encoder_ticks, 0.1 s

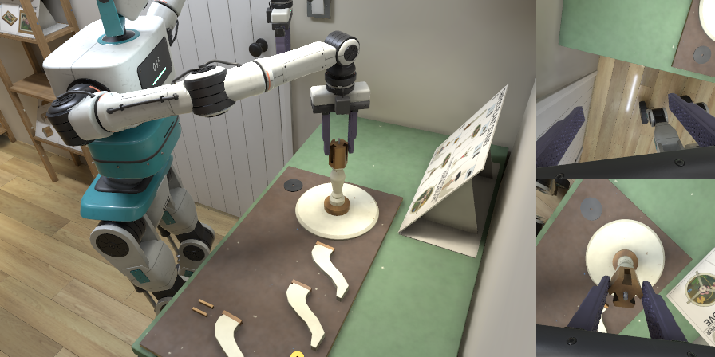R joints 103 3 -103 43 -72 91 118, 603 -69 1025, 0 0 -100, 98 18 0, 48. L joints -30 135 35 102 127 -80 34, 432 297 1098, 0 0 -100, 0 -100 0, 128. Torso joints 384. Base. Camera 598 -972 1652, -15 77 -62, 99 14 -8
3217,2085,875,2533,1224,3082,3386,48,1712,3589,2451,3212,3495,1142,2438,128,384,0,0,2048

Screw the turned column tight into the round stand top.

3217,2083,875,2531,1224,3084,3381,38,1712,3588,2450,3213,3494,1142,2438,128,384,0,0,2048
